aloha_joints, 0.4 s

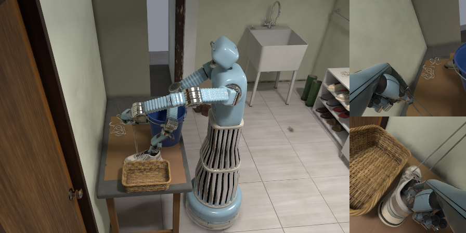R joints 65 8 -80 76 36 -80 91, 464 132 88, -38 2 -93, 92 -8 -38, 0, tips 34 119 86, 32 167 127, 6 63 69, -9 58 63, -21 58 57. L joints 108 56 -127 68 -7 43 127, 621 152 359, -25 -4 -97, -66 73 14, 0, tips 16 -84 125, 19 -93 128, 6 -70 80, -10 -65 57, -22 -62 51. Torso joints 493. Camera 526 1556 1477, -9 -79 -61, -99 10 1
[1.892, 0.982, -2.213, 1.184, -0.117, 0.751, 2.216, 0.00, 0.016, -0.084, 0.125, 0.019, -0.093, 0.128, 0.006, -0.070, 0.080, -0.010, -0.065, 0.057, -0.022, -0.062, 0.051, 1.130, 0.133, -1.393, 1.333, 0.634, -1.398, 1.592, 0.00, 0.034, 0.119, 0.086, 0.032, 0.167, 0.127, 0.006, 0.063, 0.069, -0.009, 0.058, 0.063, -0.021, 0.058, 0.057, 0.493]

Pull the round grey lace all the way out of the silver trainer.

[1.879, 0.969, -2.206, 1.157, -0.114, 0.761, 2.211, 0.00, 0.019, -0.105, 0.115, 0.022, -0.071, 0.119, 0.007, -0.070, 0.076, -0.010, -0.065, 0.057, -0.021, -0.062, 0.051, 1.140, 0.141, -1.389, 1.341, 0.647, -1.403, 1.568, 0.00, 0.035, 0.119, 0.087, 0.033, 0.170, 0.125, 0.006, 0.062, 0.068, -0.009, 0.058, 0.063, -0.021, 0.058, 0.057, 0.493]
